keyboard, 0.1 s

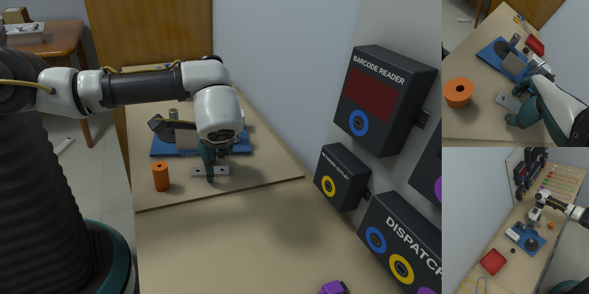R -22 419 499, 0 100 0, -4 0 100, 48, tips 15 15 125, 23 78 125, 7 78 125, -10 41 65, -22 39 59. Base. Camera 443, 0 59 81, 100 -1 0

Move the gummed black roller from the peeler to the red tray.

> r5 ring 0 -1 0 little 1 0 1
